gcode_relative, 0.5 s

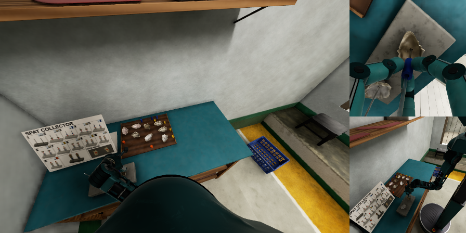R 328 289 130, 8 7 -99, -94 -31 -9, 13, tips 0 -15 152, 12 7 152, -13 8 153. Base. Camera 107 -7 825, 64 -6 -77, -10 -100 0

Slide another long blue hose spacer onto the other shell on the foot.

G91 G1 X0.1 Y0.1 Z5.8 A0.0 B0.0 C0.0 S21.0
M100 (thumb) 0.0 -2.5 0.2
M100 (index) 4.8 2.2 0.4
M100 (middle) -3.6 2.1 0.3
